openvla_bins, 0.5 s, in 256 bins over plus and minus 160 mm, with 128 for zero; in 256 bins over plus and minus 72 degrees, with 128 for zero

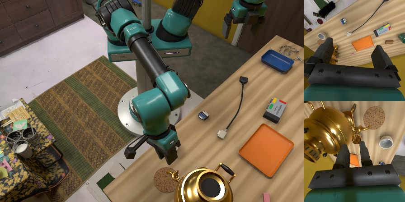R 48 166 703, 28 79 55, -64 -27 72, 26. L 305 -241 796, 0 61 80, 99 -9 7, 94. Camera 1672, 0 -61 -80

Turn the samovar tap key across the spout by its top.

119 104 112 128 128 128 136 128 128 128 128 128 128 255
